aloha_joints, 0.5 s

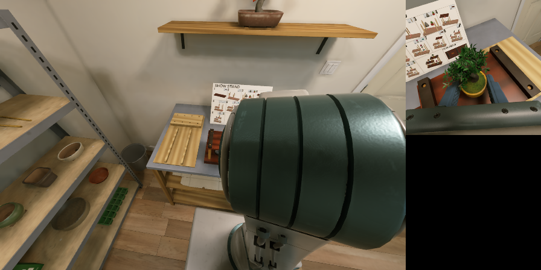R joints 79 -17 68 135 28 4 -9, 516 -75 305, 71 -30 -64, -39 -92 0, 45. Torso joints 529. Base. Camera 4 161 721, 68 10 -73, 15 -99 0
[1.377, -0.298, 1.187, 2.348, 0.496, 0.061, -0.158, 0.41, 0.529, 0.000, 0.000, 0.000]

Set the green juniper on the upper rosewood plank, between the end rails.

[1.433, -0.274, 1.257, 2.362, 0.493, 0.019, -0.156, 0.38, 0.529, 0.000, 0.000, 0.000]
